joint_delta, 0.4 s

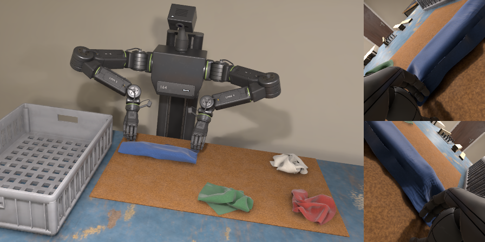R joints 103 52 -125 138 35 -64 94, 420 -143 17, 2 1 -100, 98 18 2, 34, tips 13 16 104, 18 63 105, 3 63 105, -10 63 102, -24 65 92. L joints 102 52 -123 137 33 -64 93, 437 143 22, 7 -1 -100, -98 17 -7, 35, tips 12 -15 104, 18 -63 105, 3 -63 105, -10 -63 102, -23 -65 92. Torso joints 620. Base. Camera 1905 178 807, -91 -7 -41, -12 99 10

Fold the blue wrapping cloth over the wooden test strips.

R545508517520605486461501t500499500i500501501m499500500r500500500l500500500 L534511512531583481473501t500501500i500500500m500500500r500500500l500500500 B500500500
